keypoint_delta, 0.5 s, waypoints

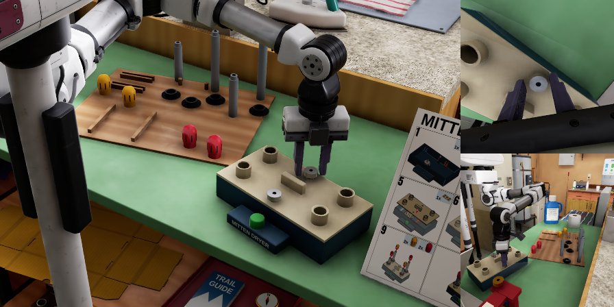R 163 687 971, 0 100 0, 100 0 7, 35. Base. Camera 768, 1 56 83, 100 -2 0

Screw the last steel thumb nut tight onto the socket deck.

R500500500515500467486500534 B500500500
